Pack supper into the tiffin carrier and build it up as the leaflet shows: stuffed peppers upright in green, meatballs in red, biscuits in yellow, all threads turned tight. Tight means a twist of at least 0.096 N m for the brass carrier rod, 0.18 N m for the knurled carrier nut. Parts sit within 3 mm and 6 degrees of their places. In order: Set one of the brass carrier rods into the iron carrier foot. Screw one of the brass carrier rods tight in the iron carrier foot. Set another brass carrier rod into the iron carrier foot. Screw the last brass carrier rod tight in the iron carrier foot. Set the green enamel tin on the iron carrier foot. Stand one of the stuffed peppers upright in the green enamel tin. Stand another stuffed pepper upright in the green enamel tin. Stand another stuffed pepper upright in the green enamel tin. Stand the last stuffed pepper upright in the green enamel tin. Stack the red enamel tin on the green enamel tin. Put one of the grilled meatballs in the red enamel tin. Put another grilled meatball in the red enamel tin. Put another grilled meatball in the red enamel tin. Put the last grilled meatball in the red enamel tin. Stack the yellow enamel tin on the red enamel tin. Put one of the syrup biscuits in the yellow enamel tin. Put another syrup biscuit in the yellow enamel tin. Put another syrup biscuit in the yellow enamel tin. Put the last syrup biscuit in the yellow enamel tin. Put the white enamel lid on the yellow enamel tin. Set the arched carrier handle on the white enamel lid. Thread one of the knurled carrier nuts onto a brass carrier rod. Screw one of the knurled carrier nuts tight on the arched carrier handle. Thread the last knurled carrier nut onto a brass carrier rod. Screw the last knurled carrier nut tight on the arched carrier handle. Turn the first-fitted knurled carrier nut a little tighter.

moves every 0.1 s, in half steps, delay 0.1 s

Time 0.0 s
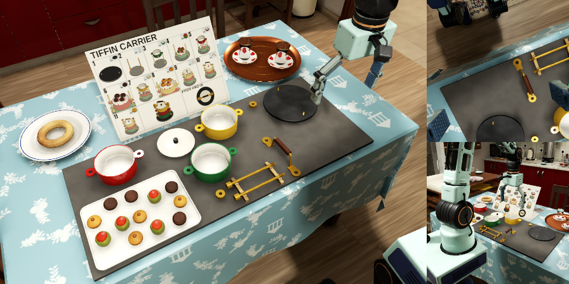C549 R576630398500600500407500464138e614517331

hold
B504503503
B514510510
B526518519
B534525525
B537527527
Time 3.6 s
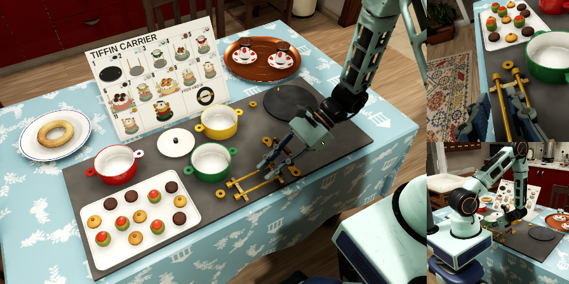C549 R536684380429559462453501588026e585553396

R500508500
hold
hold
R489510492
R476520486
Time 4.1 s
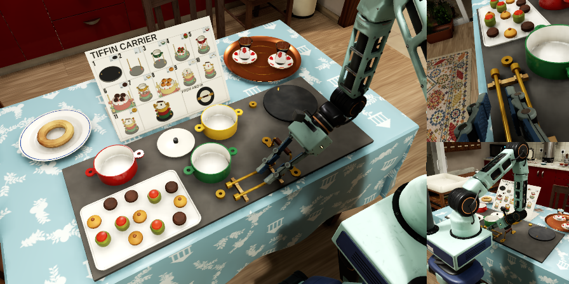C549 R536686380429560462453500588026e584556398

R472528485500498498500
R474532485
R483534491
R496534497
R502520500
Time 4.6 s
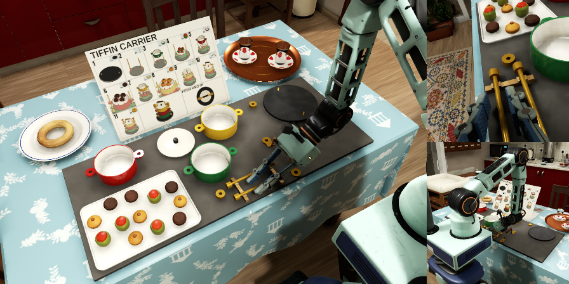C549 R529695377430561462452501588026e580563401

hold
R500500500502500500500
R500500500502500500474
hold
hold
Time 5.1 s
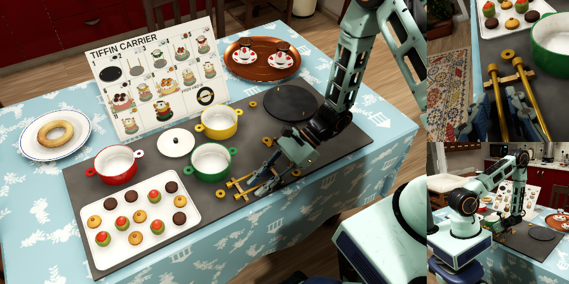C549 R530696377430561462452500588024e580566403

hold
hold
hold
hold
hold
R500480500
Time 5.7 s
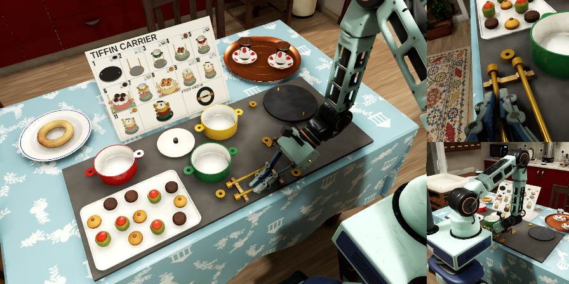C549 R530696377430561462452500588007e580566402

R500456500
R501430506502500498500
R503412517505498495500
R510412536510494490500
R514424557519490483500
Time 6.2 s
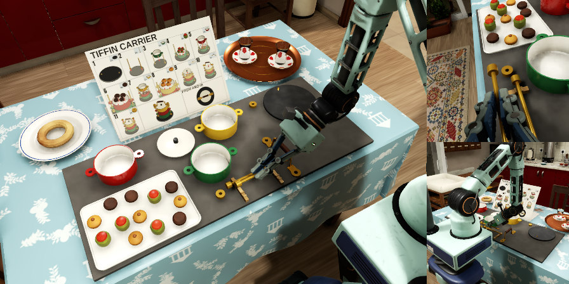C549 R530680380432564464452498588007e581550393

R519446587529486475500
R524466606534484469500
R528478621538484466500
R528486621541484464500
R527488623541484462500
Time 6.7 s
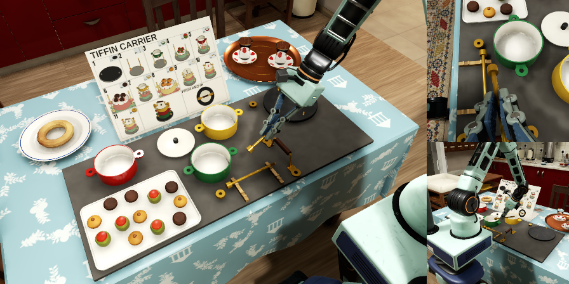C549 R537668403454586476440490579007e578533374

R527488624543482463500e448506473
R529490625543482463500e443514478
R529490623543484465500e442520482
R528488621541484464500e440528485
R529488623543482463500e433536488
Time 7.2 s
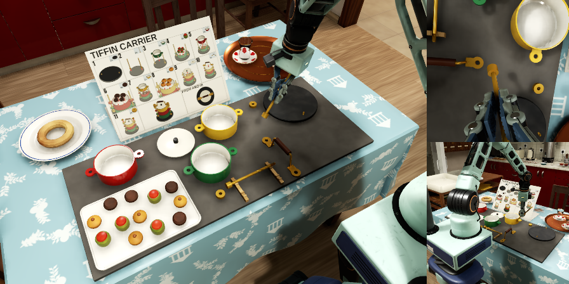C549 R546665439491599510422487562007e565535368

R529488625543482463500
R527488623543482463500
R525492614541484464500
R521500599536486470500
R516520574526488478500
